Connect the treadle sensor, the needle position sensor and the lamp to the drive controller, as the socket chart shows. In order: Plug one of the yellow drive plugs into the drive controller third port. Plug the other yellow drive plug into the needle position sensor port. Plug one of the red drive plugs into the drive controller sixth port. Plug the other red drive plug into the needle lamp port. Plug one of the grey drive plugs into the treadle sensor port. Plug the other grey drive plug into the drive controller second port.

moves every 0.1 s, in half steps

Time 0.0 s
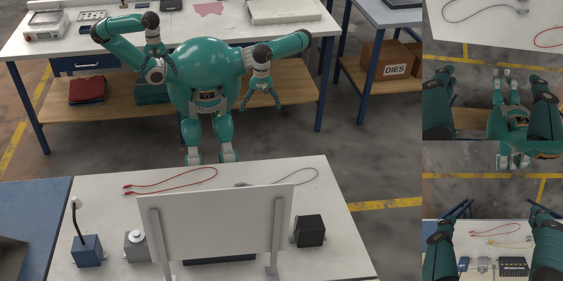C540 R434716623500600500599500513126t500425646i512574647m488574647e373683658 L538736587499600500401499486126t500575645i512426647m488426647e586694643

Rt500501500i500499500m500499500 Lt500499500i500501500m500501500
Rt500509500i500491500m500491500 L504500502501494501500t500491500i500509500m500509500
Rt500512500i500488500m500488500 L511502504505484503500t500488500i500512500m500512500
Rt500511500i500489500m500489500 L520502504509474508500t500489500i500511500m500511500
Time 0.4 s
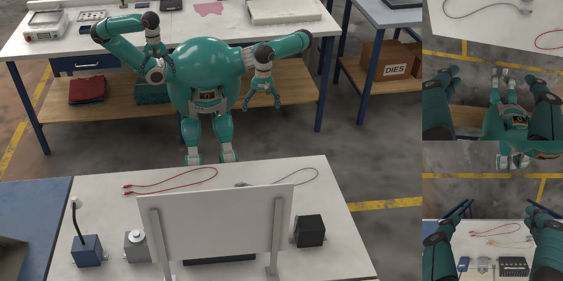C540 R434716623500600500599500513112t500435646i512563647m488563647e373683658 L540736587497600503402498478112t500565646i512436647m488436647e586695643

Rt500508499i500490499m500490499 L527504506512462511500t500492500i500511500m500511500
Rt500506500i500489500m500489500 L532504509515454511500t500493500i500511500m500511500
Rt500506500i500489500m500489500 L535504512516452512500t500494500i500511500m500511500
Rt500506500i500488500m500488500 L535504512516452512500t500494500i500511500m500511500
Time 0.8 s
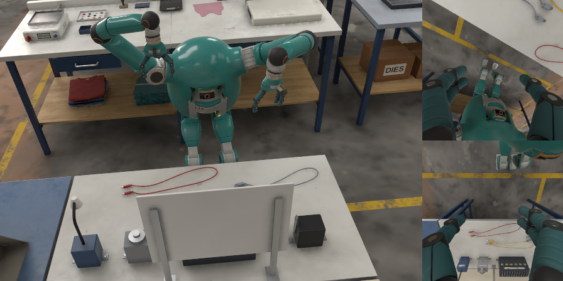C540 R434716623500600500599500513091t500443646i512551647m488551647e373683658 L547737589486598511416494446091t500557646i512449647m488449647e591697645

Rt500507500i500489500m500489500 L536504511516450512500t500494500i500511500m500511500
Rt500508500i500489500m500489500 L535504509518450514500t500493500i500511500m500511500e523508523
Rt500508500i500488500m500488500 L536504511518450514500t500492500i500511500m500511500
Rt500509500i500488500m500488500 L535504512516452512500t500491500i500512500m500512500
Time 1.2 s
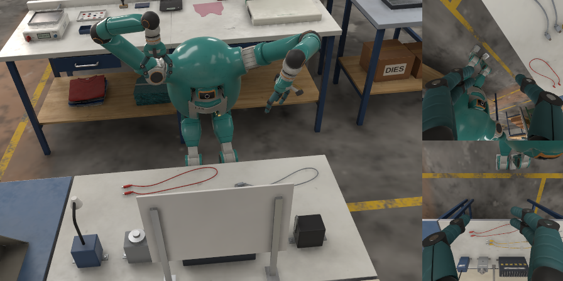C540 R434716623500600500599500513068t500452646i512537647m488537647e373683658 L554738592471594516443496418070t500548646i512462647m488462647e596700650

Rt500509500i500488500m500488500 L535506512516450512500t500491500i500512500m500512500
Rt500509500i500488500m500488500 L536504511516450512500t500491500i500512500m500512500
Rt500511500i500488500m500488500 L536504511516450512500t500491500i500513500m500513500
Rt500512500i500494500m500494500 L535504512516452512500t500489500i500506500m500506500
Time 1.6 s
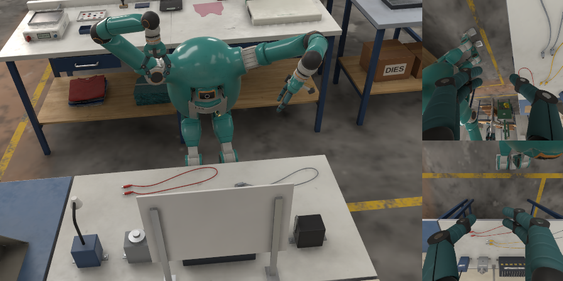C540 R434716623500600500599500513043t500464646i512523647m488523647e373683658 L562738594457589513478503403044t500538646i512476647m488476647e603703657

Rt500512500i500495500m500495500 L535506512518450514500t500488500i500506500m500506500
Rt500513500 L535506512518450514500t500487499
Rt500504499i500495499m500495499 L535504512516452512500t500498499i500503499m500503499e523512541
Rt500512495i500488496m500488496 L533504513516452512500t500491497i500508497m500508497e522512542
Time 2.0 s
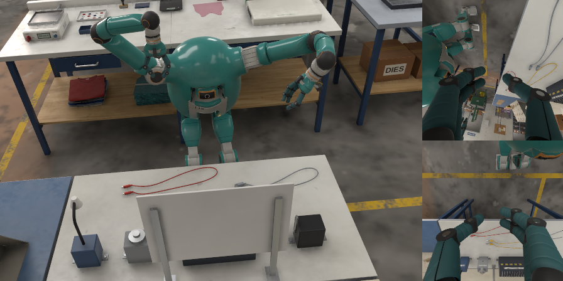C540 R434716623500600500599500513026t500476645i512519646m488519646e373683658 L569739597444583505514516402030t500527645i512480647m488480647e608707665

Rt500505499i500497499m500497499 L533504513516452512500t500495500i500501500m500501500e521516545
Rt500512497i500494498m500494498 L532504512516454512500t500496501e520520544
Rt500498502i500506502m500506502 L528504510514458509500t500501501i500498501m500498501e519524537
L522504510512468508500t500499500i500498500m500498500
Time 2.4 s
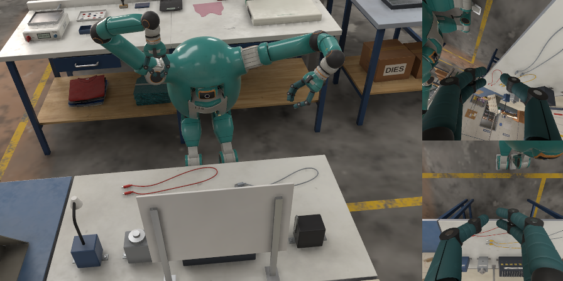C540 R434716623500600500599500513016t500483644i512516645m488516645e373683658 L575740599438578495543529415024t500523645i512481647m488481647e613712674

L517502507508478506500t500499500
L508500503504486504500i500499500m500499500
hold
hold
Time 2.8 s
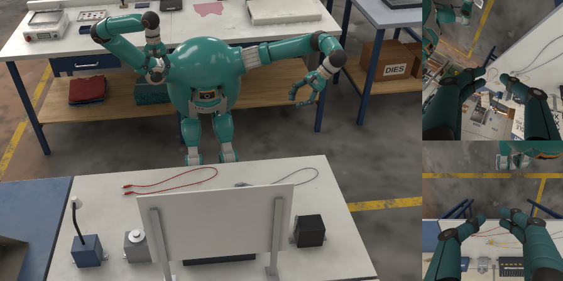C540 R434716623500600500599500513023t500479645i512519647m488519647e373683658 L577740600436576491550533419024t500521645i512480646m488480646e614713678

hold
hold
R501502501500498497500
R504506502502494493500
R507508502505492488500e491508502
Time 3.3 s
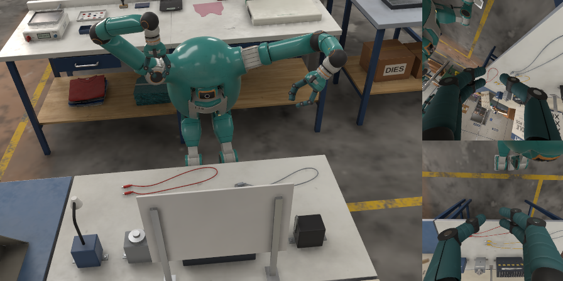C540 R435717624503600501599497515023t500479645i512519647m488519647e372684658 L577740600436576491549532419024t500521645i512480646m488480646e614713678

R510510502507490483500e488508505
R514512506508486479500e483512505
R517514507509484474500e477518501
R521514506509480468500e473524503
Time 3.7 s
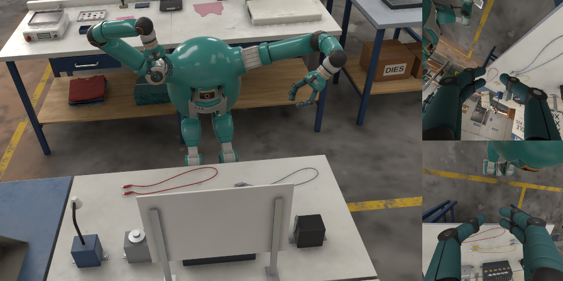C540 R439720625521597509594478525023t500479645i512519647m488519647e369686659 L577740600436576491549532419024t500521645i512480646m488480646e614713677

R527512506509478462500e472526501
R531508508507478456500e469532501
R534504508507478451500e465536499
R538498507508480445500e465540496
